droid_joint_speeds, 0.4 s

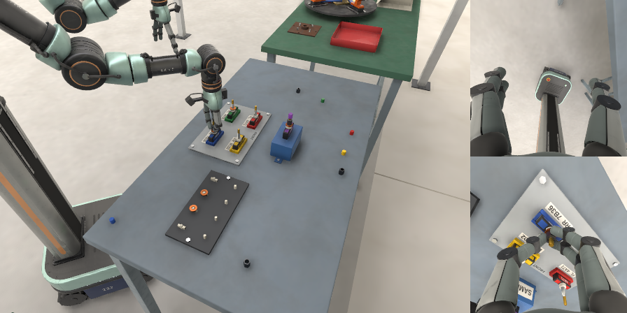R joints 31 -6 55 -5 -86 -90, 572 -185 885, 0 0 -100, -5 100 0, 2, tips 0 -10 145, 12 11 146, -12 8 146. L joints 19 4 93 4 -111 109, 509 259 994, 0 0 -100, 31 -95 0, 126, tips 0 75 145, 12 -74 147, -12 -74 147. Torso joints 885. Base. Camera 382 -944 1512, 23 67 -70, 94 -33 0

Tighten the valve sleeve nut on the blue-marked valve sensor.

[-0.02, 0.00, 0.03, 0.01, 0.00, 2.12, 1.00, 0.000, 0.000, 0.000, 0.000, 0.000, 0.000, 0.000, 0.000, 0.000, 0.00, 0.00, 0.00, 0.00, 0.00, 0.00, 0.00, 0.000, 0.000, 0.000, 0.000, 0.000, 0.000, 0.000, 0.000, 0.000, 0.000, 0.000, 0.000, 0.000]
